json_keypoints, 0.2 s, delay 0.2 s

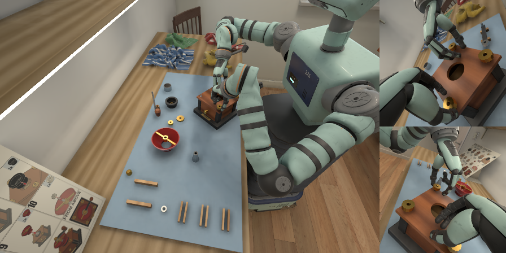R 399 -58 117, -24 26 -93, 71 70 2, 13, tips 13 26 105, 18 52 106, 3 52 105. L 439 47 119, 0 0 -100, -45 89 0, 18, tips 13 -17 105, 13 -60 106, 5 -36 61. Camera 598 555 594, -6 -65 -76, -100 9 0
{"right": {"points": [427.7, -89.5, 229.0, 387.2, -69.4, 116.6, 410.6, -46.3, 117.1], "thumb": [13.0, 26.4, 104.6], "index": [18.2, 52.2, 105.7], "middle": [3.3, 51.6, 104.9]}, "left": {"points": [439.3, 47.3, 238.7, 430.7, 64.6, 118.7, 448.1, 30.4, 118.7], "thumb": [12.6, -17.3, 104.6], "index": [12.9, -60.4, 105.6], "middle": [5.2, -36.0, 61.1]}}

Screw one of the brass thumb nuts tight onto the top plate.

{"right": {"points": [429.2, -89.0, 217.9, 383.5, -72.6, 106.2, 412.9, -43.6, 106.1], "thumb": [13.1, 26.2, 104.6], "index": [18.2, 52.1, 105.7], "middle": [2.3, 68.7, 110.9]}, "left": {"points": [460.1, 39.6, 238.7, 452.4, 51.2, 118.7, 467.6, 28.6, 118.6], "thumb": [13.2, -18.8, 104.8], "index": [12.9, -60.3, 105.5], "middle": [5.2, -36.5, 61.0]}}
